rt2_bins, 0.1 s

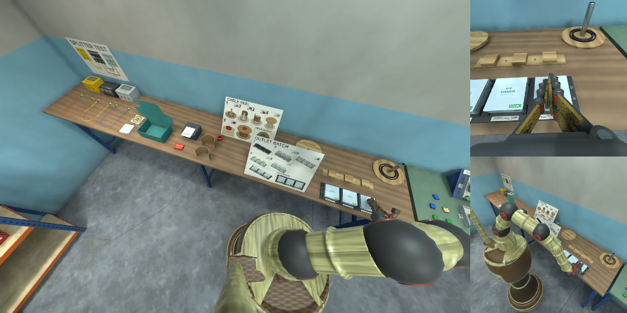R 306 -633 906, 78 -26 -56, -31 -95 0, 0. Base. Camera 39 189 1879, 50 2 -86, 3 -100 0

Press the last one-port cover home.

0 126 130 136 128 128 128 178 128 128 128
